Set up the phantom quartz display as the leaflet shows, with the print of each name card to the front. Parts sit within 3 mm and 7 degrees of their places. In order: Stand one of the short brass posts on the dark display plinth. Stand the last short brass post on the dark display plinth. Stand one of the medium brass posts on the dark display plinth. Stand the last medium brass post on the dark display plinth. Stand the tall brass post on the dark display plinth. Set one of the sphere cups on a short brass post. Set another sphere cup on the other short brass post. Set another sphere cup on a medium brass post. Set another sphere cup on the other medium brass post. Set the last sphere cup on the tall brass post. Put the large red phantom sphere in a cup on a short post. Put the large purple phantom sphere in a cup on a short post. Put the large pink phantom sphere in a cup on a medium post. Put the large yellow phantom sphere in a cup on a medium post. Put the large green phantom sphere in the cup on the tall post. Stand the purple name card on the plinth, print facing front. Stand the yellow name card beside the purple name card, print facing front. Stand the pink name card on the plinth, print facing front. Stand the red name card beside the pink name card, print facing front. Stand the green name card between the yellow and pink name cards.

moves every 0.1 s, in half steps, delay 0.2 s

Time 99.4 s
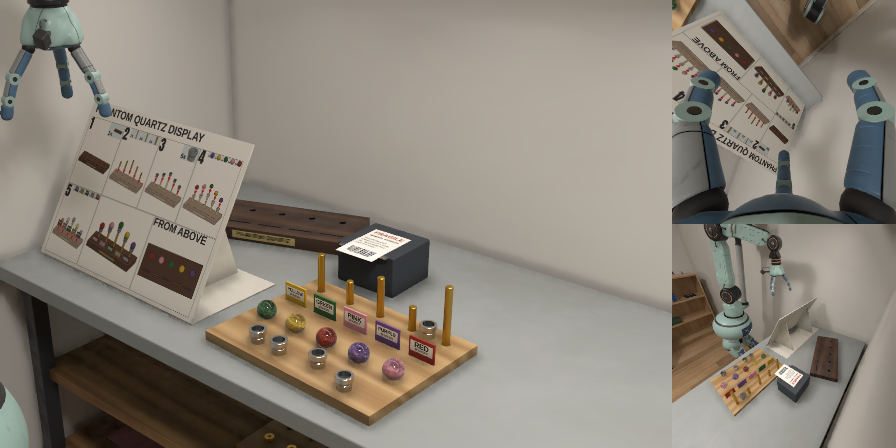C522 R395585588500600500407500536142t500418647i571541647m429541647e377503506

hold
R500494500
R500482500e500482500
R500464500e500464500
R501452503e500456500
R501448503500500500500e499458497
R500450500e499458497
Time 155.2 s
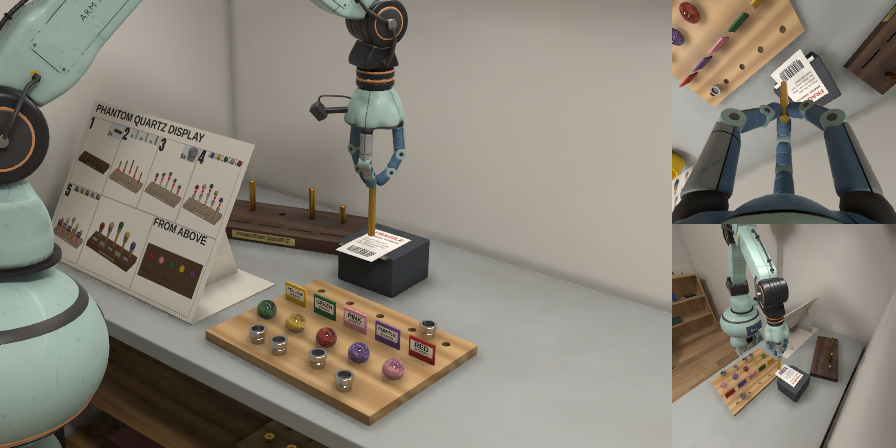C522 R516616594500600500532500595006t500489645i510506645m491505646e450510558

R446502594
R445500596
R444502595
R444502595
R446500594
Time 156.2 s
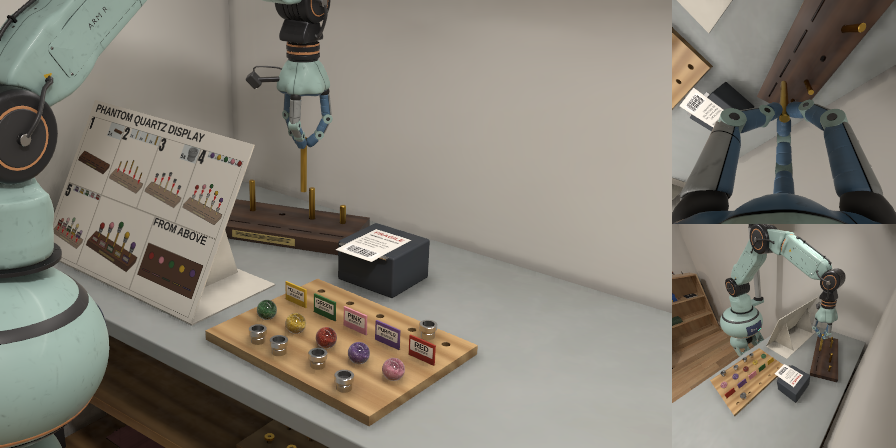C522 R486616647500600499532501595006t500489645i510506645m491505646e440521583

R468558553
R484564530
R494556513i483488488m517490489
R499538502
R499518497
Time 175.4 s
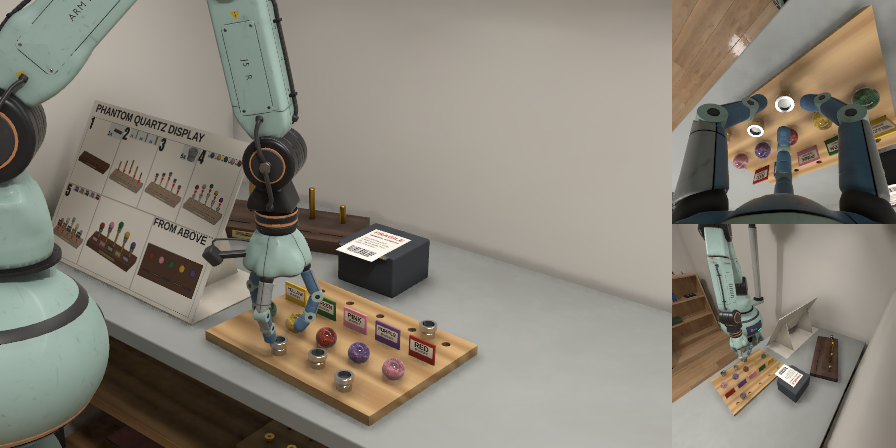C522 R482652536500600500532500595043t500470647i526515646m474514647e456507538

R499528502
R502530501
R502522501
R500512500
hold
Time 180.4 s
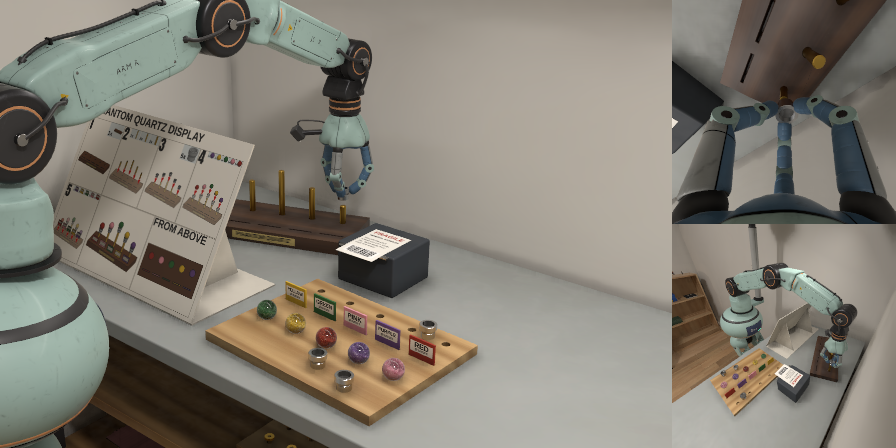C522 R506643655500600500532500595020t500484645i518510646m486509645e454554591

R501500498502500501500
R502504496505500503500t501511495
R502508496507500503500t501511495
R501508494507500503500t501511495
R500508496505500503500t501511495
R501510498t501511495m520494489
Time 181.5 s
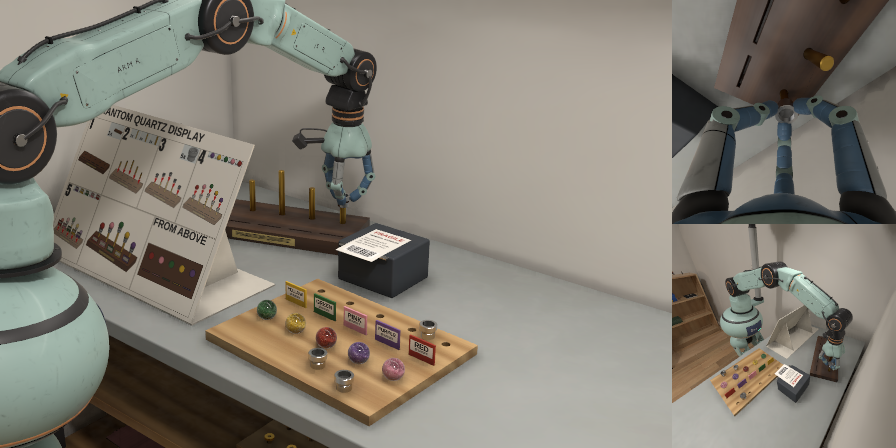C522 R507647654497600506532496595020t500484645i518510646m486509645e455553590

R500504500t501509496
Rt501509496m519496491
Rt502509496
Rt502509496
Rt501505498i486494493m510498496
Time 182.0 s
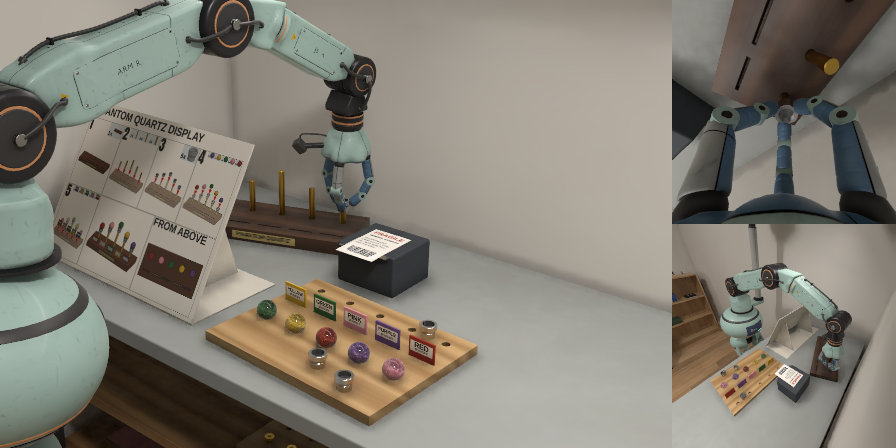C522 R507649654497600506532496595020t500484645i518510646m486509645e456554590

Rt500500499i500500501m501500500
Rt500498500i502501500m498501500
Rt500496500i503502500m497502500
Rt500490501i507504499m491505500
Rt500490501i507504500m491505500
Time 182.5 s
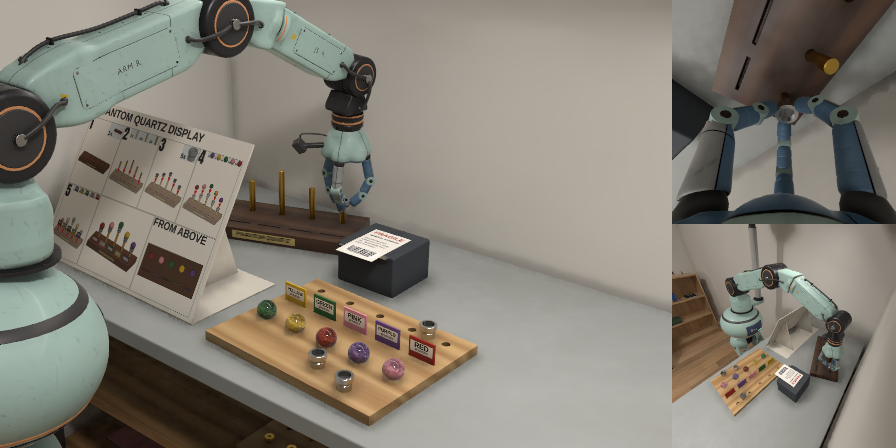C522 R507649654497600506532495595023t500482645i520511647m484509646e456554590

Ri504502500m493504501
Rt500496501
hold
R499498502
R498496504
R498494504
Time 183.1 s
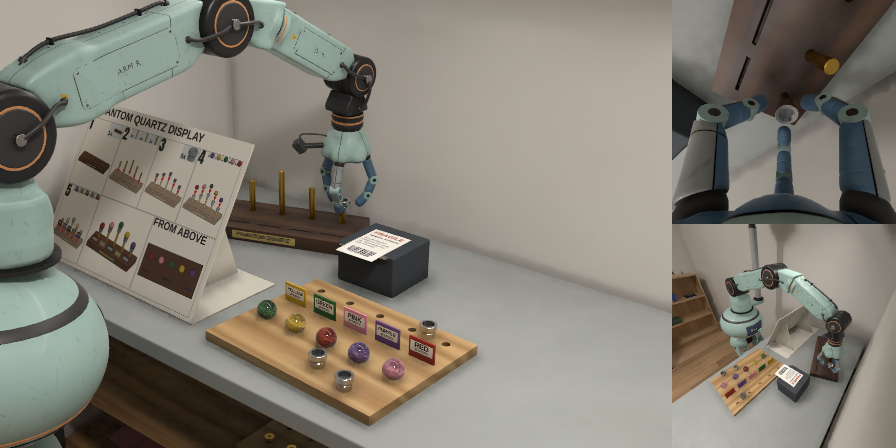C522 R507649654497600506532495595043t500470647i526515646m475515646e456554590

R499482502
R500464500
R504458482
R513460458
R521472432
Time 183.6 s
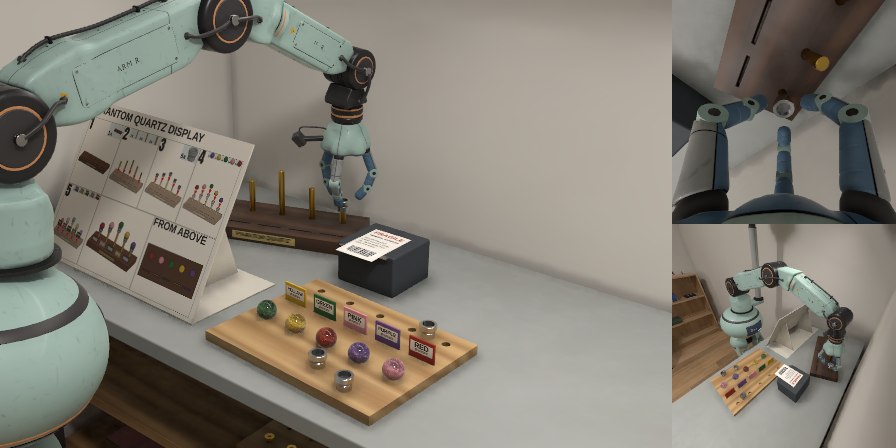C522 R506644654497600506532495595044t500470647i526515646m475515647e455552590

R528486414498500499500
R532494400
R531500397497500501500
R532502396496500500500
R534504396
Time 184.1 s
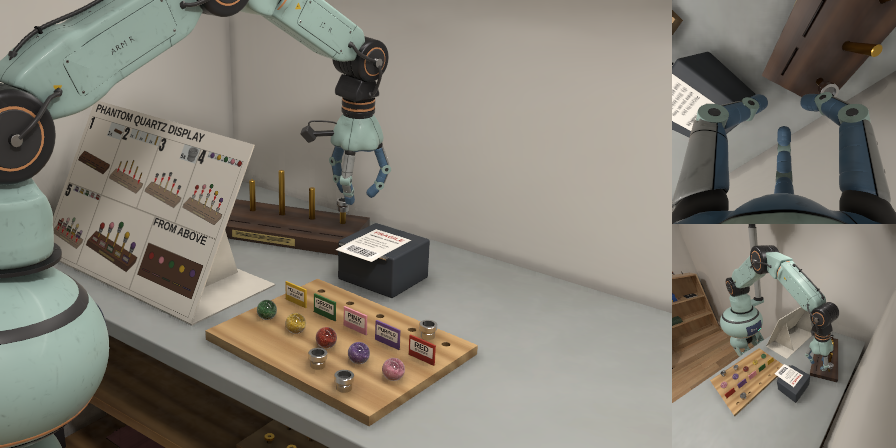C522 R512638635498600506532495595044t500470647i526515646m475515647e457536580

R532504400
R531504397496500498500
R531502397
R532504396
R532504400496500498500
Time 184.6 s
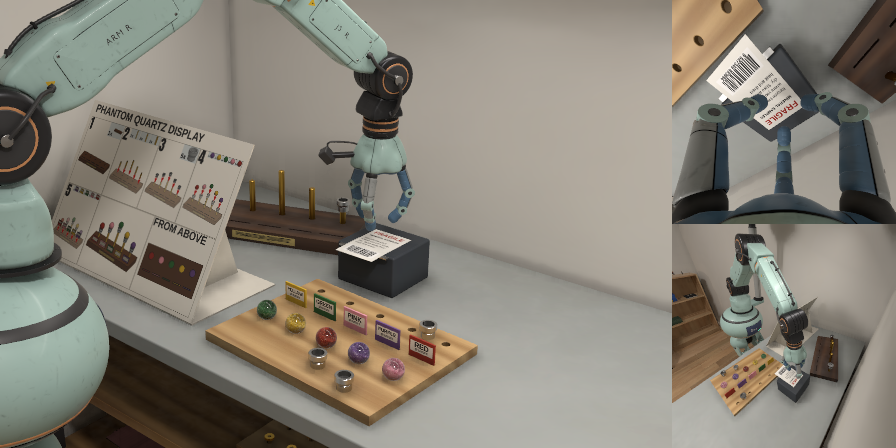C522 R521639607498600504532497595044t500470647i526515646m475515647e461528567

R531504397
R530504399
R534504396496502498500
R532506400
R529510401
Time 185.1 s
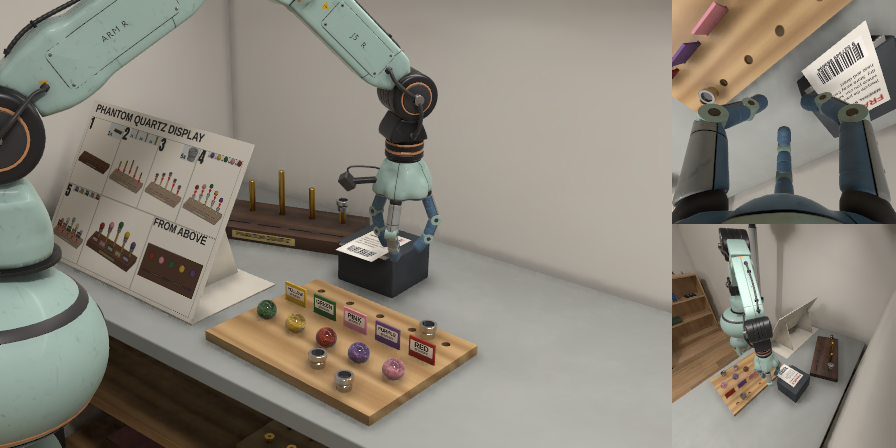C522 R529640578499600502532498595044t500470647i526515646m475515647e466524554

R528520409
R522532426498500499500
R515542450
R507544477
R503534495
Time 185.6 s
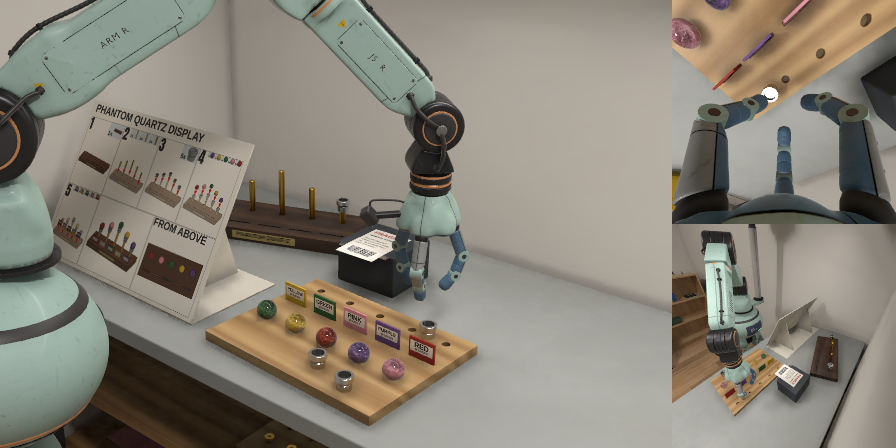C522 R537645552500600501533499595044t500470647i526515646m475515647e472526542

R500518500
hold
hold
hold
hold
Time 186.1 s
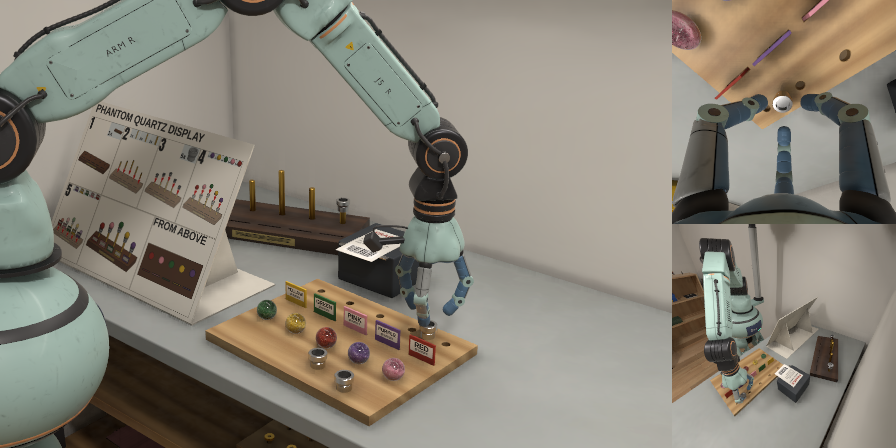C522 R538652549500600500533500595044t500470647i526515646m475515647e475531541

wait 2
R501514498
R501528498
R501530498
R500522500
R500512500
R500504500
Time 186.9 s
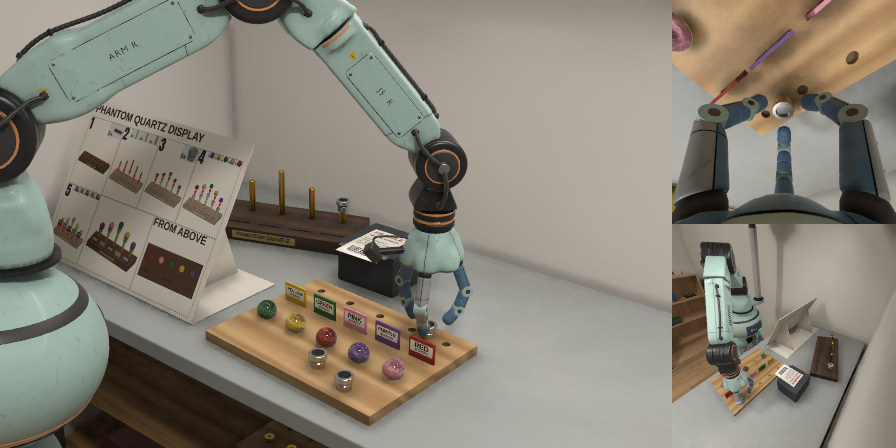C522 R538656549500600500533500595044t500470647i526515646m475515647e476534541

hold
hold
Rt500506500i496498501m505497500
Rt500512500i490495501m510494500
Rt500508500i490494500
Rt500506500i495497500m505497500
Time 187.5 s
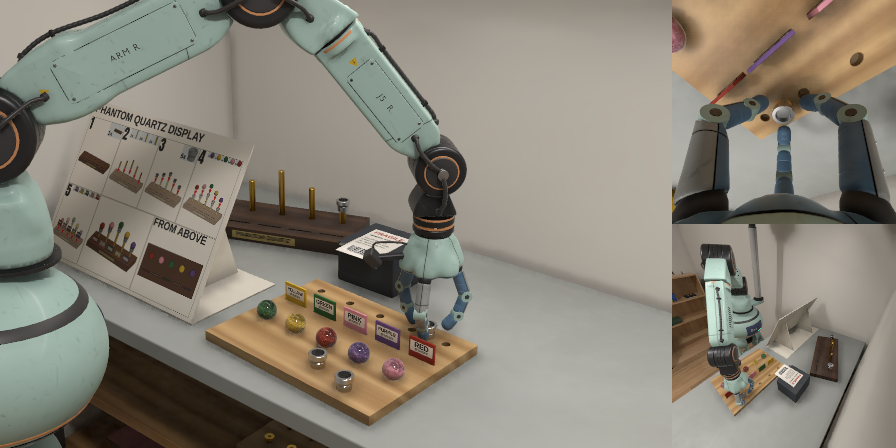C522 R538658549500600500533500595039t500473647i525514647m477514647e477535541

Rt500503499i497498499m503498499
Rt500508496i491495495m509495495
R500496500t500512494i485492492m515491492
R500480500m513492493
R499458502t500513494i485491491m515490491
R494434508t500514494i484490491m516489491
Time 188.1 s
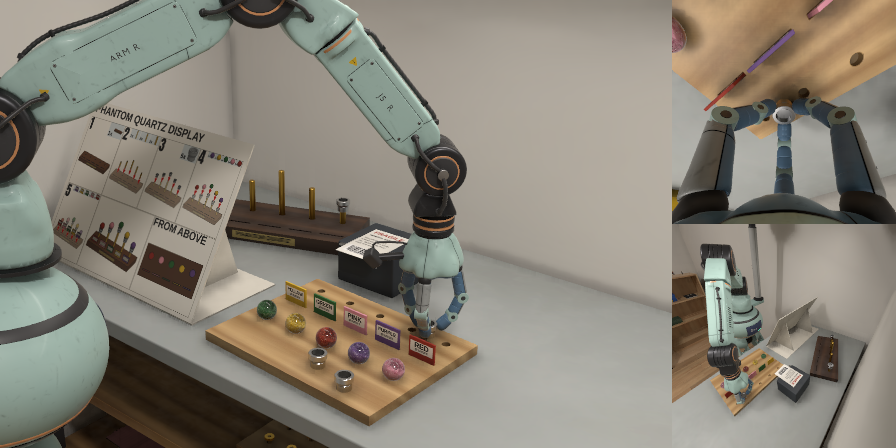C522 R538658549500600500533500595022t500481646i517510646m484510646e477535541

R489420519
R478422536t500515493i484489491m517489490
R466430553
R455454567t500514493i485490491m516490490
R448476582
